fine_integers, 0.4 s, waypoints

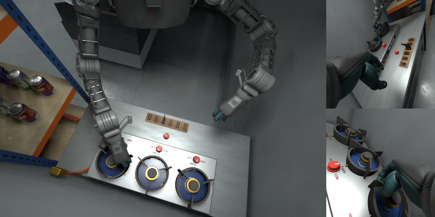R 630 -161 142, 4 3 -100, 98 22 5, 19, tips 15 29 124, 24 63 125, 7 64 125, -10 40 61. L 486 286 235, 3 7 -100, -52 85 5, 36, tips 15 -22 124, 24 -72 126, 7 -72 126, -10 -40 66. Base. Camera 744 -35 917, -41 7 -91, 8 100 4
63013,-16054,14169,19571,24388,817,1928,1481,2914,12418,2397,6294,12547,670,6389,12547,-976,4046,6135,48553,28615,23499,-8288,29786,991,3574,1482,-2154,12447,2422,-7212,12582,668,-7244,12562,-986,-4050,6562,0,0,0

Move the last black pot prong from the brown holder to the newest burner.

63004,-16056,14660,19572,24388,816,2037,1490,2823,12414,2380,6548,12548,670,6562,12540,-979,4010,6527,48557,28620,23529,-8288,29786,993,3540,1478,-2086,12445,2419,-7217,12580,665,-7249,12558,-984,-4050,6572,-3,1,-1
